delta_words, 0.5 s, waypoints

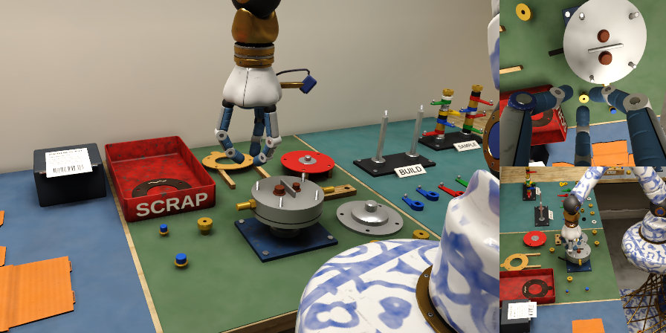R 10 289 669, 0 100 0, -30 0 -96, 23, tips 0 -22 146, 15 9 145, -15 9 145. Base. Camera 429, 1 42 91, 100 -3 0

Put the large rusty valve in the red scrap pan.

R right 38 down 15 near 25 ccw 10 open 5t500500501i504502502m496502502 B500500500
